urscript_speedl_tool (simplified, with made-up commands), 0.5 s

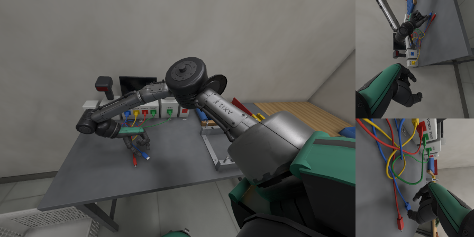R -100 432 300, 50 78 -38, 61 0 79, 15, tips 15 26 125, 15 68 125, 6 43 74, -10 40 66, -22 39 60. L -456 290 147, -50 77 41, -63 0 -77, 19, tips 15 -23 124, 15 -71 126, 6 -44 74, -10 -40 66, -21 -39 59. Base. Head -36 31. Camera 1260, 7 63 77, 99 -10 0

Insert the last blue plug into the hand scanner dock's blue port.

right: speedl(in_tool([0.006, -0.003, 0.008, 0.01, -0.01, -0.01]), a=5)
right: rq_move(215)
right: set_thumb([0.000, 0.000, 0.000])
right: set_index([0.000, 0.000, 0.000])
right: set_middle([0.000, 0.000, 0.000])
right: set_ring([0.000, 0.000, 0.000])
right: set_little([0.000, 0.000, 0.000])
left: speedl(in_tool([0.000, 0.000, 0.000, 0.00, 0.00, 0.00]), a=5)
left: rq_move(203)
left: set_thumb([0.000, 0.000, 0.000])
left: set_index([0.000, 0.000, 0.000])
left: set_middle([0.000, 0.000, 0.000])
left: set_ring([0.000, 0.000, 0.000])
left: set_little([0.000, 0.000, 0.000])
set_base([0.000, 0.000, 0.000])
set_head([0.00, 0.00])
